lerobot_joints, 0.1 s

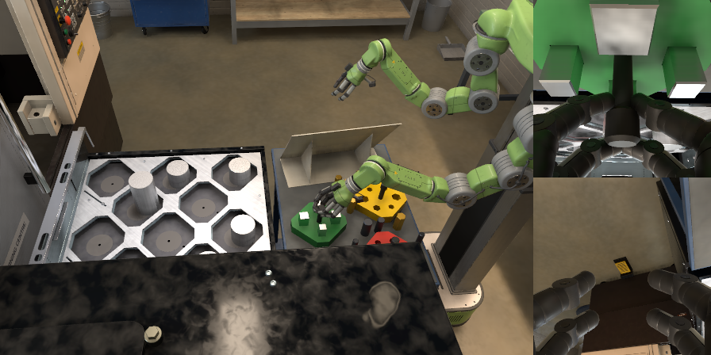R joints 28 -22 71 80 141 123 42, 510 -402 215, 48 -17 -86, 35 94 0, 41, tips 18 -28 146, 18 29 146, -18 28 146, -18 -28 146. L joints -8 2 34 75 20 -86 -58, 669 137 104, 64 0 -77, 1 100 1, 10, tips 18 13 145, 18 -13 146, -18 -4 142, -18 5 142. Torso joints 767. Base. Camera 955 1074 1302, -7 -68 -73, -100 8 2
{"right_j1.pos": 27.6, "right_j2.pos": -22.0, "right_j3.pos": 71.4, "right_j4.pos": 80.2, "right_j5.pos": 141.3, "right_j6.pos": 123.1, "right_j7.pos": 41.6, "right_grip.pos": 32, "right_thumb_x.pos": 18.3, "right_thumb_y.pos": -28.4, "right_thumb_z.pos": 146.3, "right_index_x.pos": 18.4, "right_index_y.pos": 28.6, "right_index_z.pos": 146.3, "right_middle_x.pos": -18.4, "right_middle_y.pos": 28.4, "right_middle_z.pos": 146.4, "right_ring_x.pos": -18.4, "right_ring_y.pos": -28.3, "right_ring_z.pos": 146.5, "left_j1.pos": -8.0, "left_j2.pos": 1.7, "left_j3.pos": 34.5, "left_j4.pos": 75.3, "left_j5.pos": 19.6, "left_j6.pos": -85.8, "left_j7.pos": -57.8, "left_grip.pos": 8, "left_thumb_x.pos": 18.5, "left_thumb_y.pos": 12.9, "left_thumb_z.pos": 145.5, "left_index_x.pos": 18.4, "left_index_y.pos": -13.1, "left_index_z.pos": 145.6, "left_middle_x.pos": -18.4, "left_middle_y.pos": -4.3, "left_middle_z.pos": 142.1, "left_ring_x.pos": -18.4, "left_ring_y.pos": 5.3, "left_ring_z.pos": 142.1, "t1.pos": 767.5, "forward.pos": 0.0, "left.pos": 0.0, "turn_left.pos": 0.0}

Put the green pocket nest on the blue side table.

{"right_j1.pos": 27.5, "right_j2.pos": -21.8, "right_j3.pos": 71.4, "right_j4.pos": 80.0, "right_j5.pos": 141.3, "right_j6.pos": 123.1, "right_j7.pos": 41.7, "right_grip.pos": 32, "right_thumb_x.pos": 18.3, "right_thumb_y.pos": -28.5, "right_thumb_z.pos": 146.3, "right_index_x.pos": 18.4, "right_index_y.pos": 28.6, "right_index_z.pos": 146.2, "right_middle_x.pos": -18.4, "right_middle_y.pos": 28.7, "right_middle_z.pos": 146.1, "right_ring_x.pos": -18.4, "right_ring_y.pos": -28.7, "right_ring_z.pos": 146.2, "left_j1.pos": -7.9, "left_j2.pos": 1.9, "left_j3.pos": 34.1, "left_j4.pos": 74.8, "left_j5.pos": 19.6, "left_j6.pos": -85.4, "left_j7.pos": -58.1, "left_grip.pos": 8, "left_thumb_x.pos": 18.5, "left_thumb_y.pos": 13.9, "left_thumb_z.pos": 145.5, "left_index_x.pos": 18.4, "left_index_y.pos": -14.1, "left_index_z.pos": 145.6, "left_middle_x.pos": -18.4, "left_middle_y.pos": -5.3, "left_middle_z.pos": 142.1, "left_ring_x.pos": -18.4, "left_ring_y.pos": 6.3, "left_ring_z.pos": 142.1, "t1.pos": 767.3, "forward.pos": 0.0, "left.pos": 0.0, "turn_left.pos": 0.0}
